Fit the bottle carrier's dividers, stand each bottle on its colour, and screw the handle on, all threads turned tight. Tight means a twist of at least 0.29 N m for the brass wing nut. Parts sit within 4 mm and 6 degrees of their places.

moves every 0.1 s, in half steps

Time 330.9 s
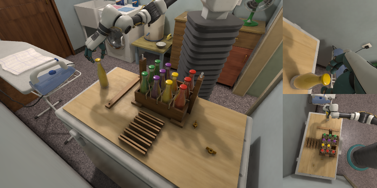C544 R438593417485597520418500443039t514520624i524574625m506574625r490541566l478539560e514557485

R504516503
Ri500495500m500496500
R504500503t500504500i500495500m500496500
Rt500504500i500495500m500496500
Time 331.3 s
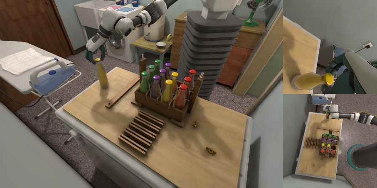C544 R438595417486597520418500443027t515525624i524567625m506568625r490541566l478539560e514558485

Ri500495500m500496500
Rt500499500i500495500m500496500
Ri500495500m500501500
Ri500495500m500501500
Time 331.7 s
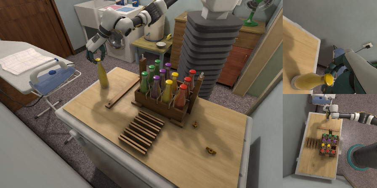C544 R438595417485597520418500443025t515524625i524562626m506566625r490541566l478539560e514558485

Rt500502500i500499500m501500500
Rt500509498i499498499m500496499r500500499l500500499
Rt501511498i499497499m500495499r500500497l501500497
Ri499496498
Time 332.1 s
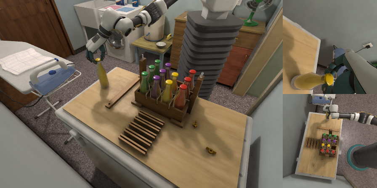C544 R438595417486597520418500443022t515526624i524562626m506565625r490541565l479539558e514558485

Rt501510498i499494498m500496499r500500497
R504490503t501512497i499493498m500494498r500500497l501501497
R504480503
R507462497500498500500t501514497i499492498r500500497
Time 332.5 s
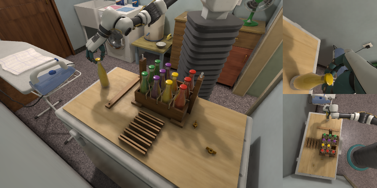C544 R438594417486597521418500443021t516527624i524562625m507565625r490540561l479540555e514558485

R515444484500492500500t501516496i499491497m499493497r500500497l500500498
R527428468500484500500t501518495i498490497m499492497l500500498
R537420452500476500500r500501497l500500498
R545418441500472500500m500492497l500501498
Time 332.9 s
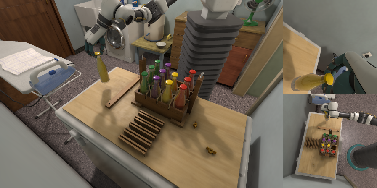C544 R443580409483597519426500433020t515527624i524561626m506564625r490541558l479540553e515555480

R548416433500468500500
R549416430498468501500r499501498
R551418430498468501500
R553420433500466500500
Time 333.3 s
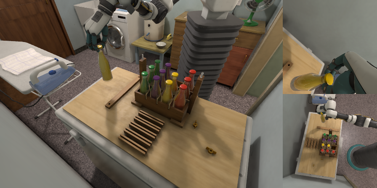C544 R452565393479597514443500418020t515527624i524561626m506564625r490542556l479541551e520550467

R558420435500464500500r500501499l500501499
R562422440500464500500
R567428449500462500500
R571434458498460501500
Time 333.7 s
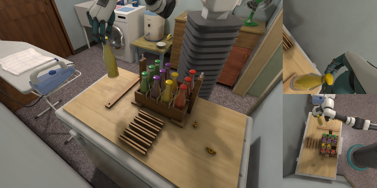C544 R465551381476597509467500406020t515527624i524561626m506564625r490543556l478542550e527541455

R574442470497460499500
R575450480499462498500
R577458490500462500500
R581464497500460500500
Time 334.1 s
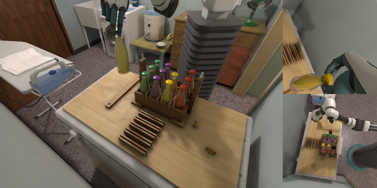C544 R480542376475597501494500400020t515527624i524561626m506564625r490543556l478542550e530539452

R583470507500460500500
R585476515499462498500
R586482524501460497500
R587486530502460499500t500518495
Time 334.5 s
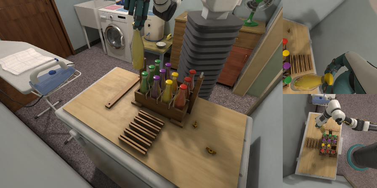C544 R497538378476597494523500403020t515527624i524561626m506564625r490543556l478542550e529544454

R590490533502460499500
R594492535501462497500
R601494536501462497500
R603496536501464497500
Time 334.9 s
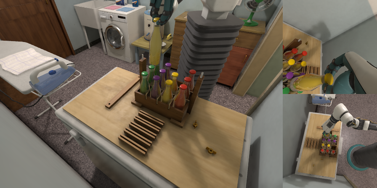C544 R516538385478597488548500412020t515528624i524561626m506564625r490543556l478542550e527549459

R609500535501466497500
R601504527501476497500
R588512518
R571524511502502499500
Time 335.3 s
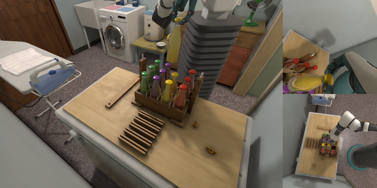C544 R535540389480597485560500420020t514528624i524561626m506564625r490543556l478542550e529555460

R554538506500512500500
R541558503500522500500
R529578502499530498500
R521584503502530499500
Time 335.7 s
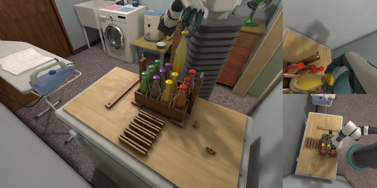C544 R542554389479597488546499411020t514528624i524561626m506564625r490543556l478542550e537567462

R512578503500526500500
R508560503500520500500
R505540502500514500500
R504520503
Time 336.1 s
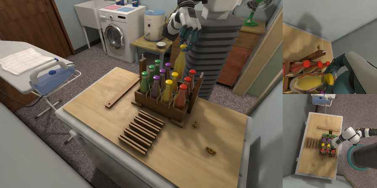C544 R543566390478597491534500406020t514528624i524561626m506564625r490543556l478542550e544578467

hold
R503496501
hold
R504494503
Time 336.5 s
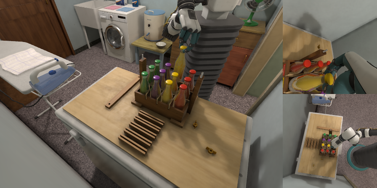C544 R543567389477597492534500406020t514528624i524561626m506564625r490543556l478542550e544578468

R504494503499500503500
R504496503495500503500
R505498502490500502500
R506500504486500502500
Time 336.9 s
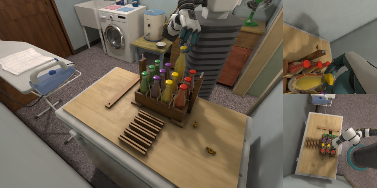C544 R543568389476596488534497406020t514528624i523561626m506564625r490543556l478542550e544580470

R506500504486500502500
R504502503
R503506501
R503512501
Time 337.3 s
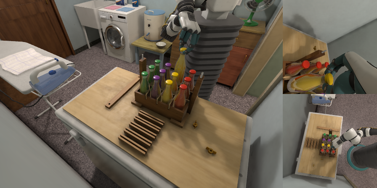C544 R543570389475595482534491406020t514528624i524561626m506564625r490543556l478542550e543582474

R504512503
R504506503t502517495
hold
hold
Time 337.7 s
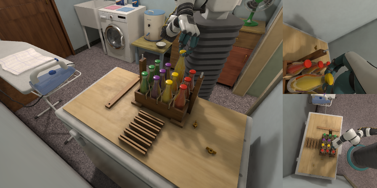C544 R543572389475595482534491406020t514528624i524561626m506564625r490543556l478542550e543583476

hold
R504504503
R504518503
R504540503
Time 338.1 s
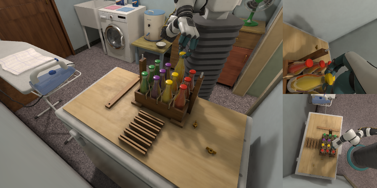C544 R543575389475595482534491406020t514528624i524561626m506564625r490543556l478542550e543584477

R503558501
R503568501
R504564503
R504548503
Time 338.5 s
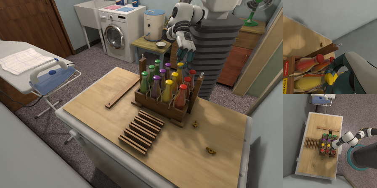C544 R543589389475595483534492406020t515528624i524561626m506564625r490543556l478542550e545589484

R504530503
R504512503
R503504501t502513497i499492498m500493498
Rt501504499i500497499m500498499
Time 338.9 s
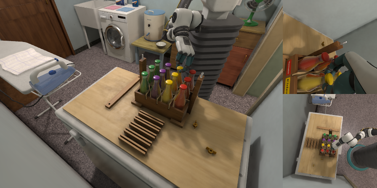C544 R543593389475595482534491406020t515528624i524561626m506564625r490543556l478542550e547590487

Rt500499500i500501500m500501500
Rt500497500i500503500m500503500
Rt500495500i499505500m500505500
Rt500492500i500512500m500509500r500500503l500498504
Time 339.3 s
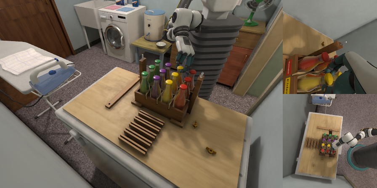C544 R543593389475595482534491406028t515524624i524565626m506568625r490543556l478542550e547590486

Rt500494500m500506500r500499503l500499503
Rt500498500i500506500m500503500r500498507l501498506
Rr500499504l500499503
Rr500500504l501498503
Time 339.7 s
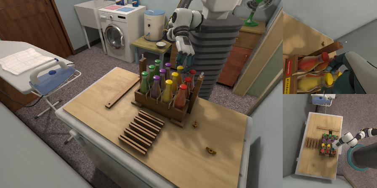C544 R543593389475595482534491406038t515520624i524573626m506573625r490541563l478539557e547590486

Rr500500503l501499503
Rt500501500r500500502
Rr500500502
Rr500500502l500500501
hold
Rr500499501
R503490501
R503478501
